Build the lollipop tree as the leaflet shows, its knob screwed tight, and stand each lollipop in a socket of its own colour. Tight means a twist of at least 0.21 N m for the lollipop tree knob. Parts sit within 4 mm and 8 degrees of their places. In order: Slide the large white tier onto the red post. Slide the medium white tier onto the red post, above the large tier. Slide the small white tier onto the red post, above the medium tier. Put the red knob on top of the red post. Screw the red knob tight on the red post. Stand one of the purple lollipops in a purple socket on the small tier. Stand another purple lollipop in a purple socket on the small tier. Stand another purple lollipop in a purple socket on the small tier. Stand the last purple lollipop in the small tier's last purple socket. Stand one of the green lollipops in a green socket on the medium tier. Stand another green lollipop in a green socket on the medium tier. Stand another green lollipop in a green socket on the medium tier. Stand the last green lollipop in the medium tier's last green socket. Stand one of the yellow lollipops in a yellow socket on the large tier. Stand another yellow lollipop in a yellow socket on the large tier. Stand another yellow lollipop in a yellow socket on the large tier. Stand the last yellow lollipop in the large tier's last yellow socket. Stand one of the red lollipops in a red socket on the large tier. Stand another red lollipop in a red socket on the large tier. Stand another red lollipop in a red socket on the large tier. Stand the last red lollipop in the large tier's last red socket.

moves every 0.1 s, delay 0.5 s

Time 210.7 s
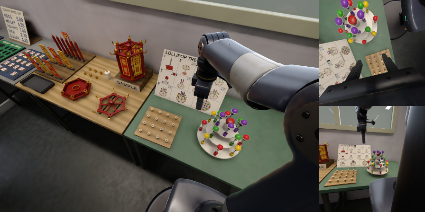C553 R542612345506600497457500410061e546526268

hold
hold
hold
hold
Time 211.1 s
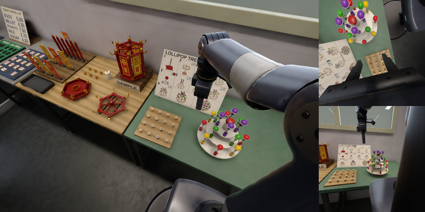C553 R542612345506600497457500410061e546526268

done
